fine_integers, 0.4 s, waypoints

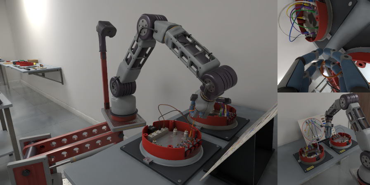R 516 -437 119, 25 68 -69, -38 -59 -72, 0, tips 18 -8 147, 18 8 147, -18 8 146, -18 -7 146. Base. Camera 23 -1037 414, 34 90 -27, 93 -36 -2
51609,-43740,11874,-22580,5835,-993,9,1824,-802,14653,1842,807,14676,-1842,786,14573,-1842,-659,14569,0,0,0

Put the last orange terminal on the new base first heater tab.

51165,-43889,11987,-24795,4552,-3005,16,1819,-822,14614,1842,798,14679,-1842,-4304,9586,-1842,4312,9612,-11,-4,-3
